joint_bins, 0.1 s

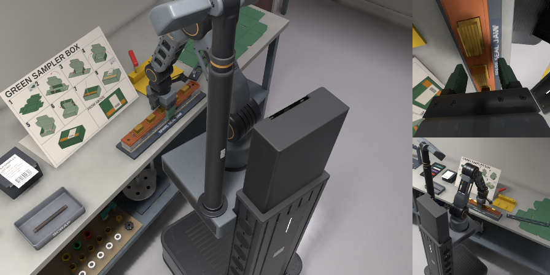R joints -13 20 134 0 26 -93, 371 70 59, -1 0 -100, -96 -28 1, 62. Torso joints 490. Base. Camera -544 569 1168, 50 -38 -77, -59 -81 2

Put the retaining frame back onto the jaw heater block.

128 126 128 128 130 128 168 128 128 128 128
